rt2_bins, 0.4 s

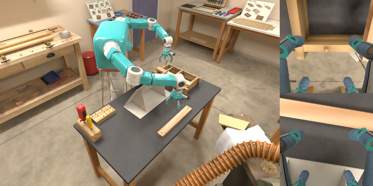R 487 -500 161, 0 9 -100, -99 -17 -2, 92, tips 0 -53 123, 53 0 123, 0 53 123, -53 0 123. L 489 131 139, 0 1 -100, 3 -100 -1, 92, tips 0 53 123, 53 0 124, 0 -53 123, -53 0 124. Base. Camera 240 -1417 1033, 0 76 -65, 100 1 1

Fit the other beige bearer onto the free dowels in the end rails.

0 95 62 91 114 127 103 68 128 128 128 128 128 128 128 128 128 128 128 128 128 128 128 128 128 128 69 128 128 128 128 128 128 128 128 128 128 128 128 128 128 128
